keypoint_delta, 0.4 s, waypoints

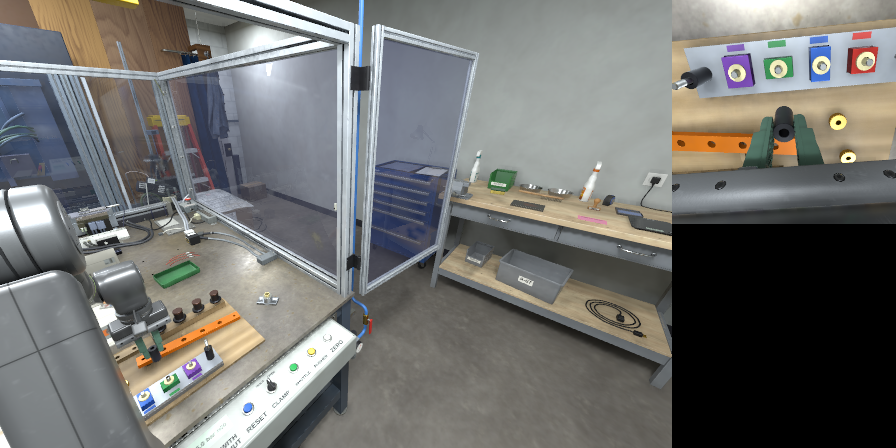R -479 576 461, 0 100 1, -67 1 -74, 19. Base. Camera 707, 0 42 91, 100 0 0

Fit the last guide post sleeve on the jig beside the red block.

R427478353493500492506500506 B500500500
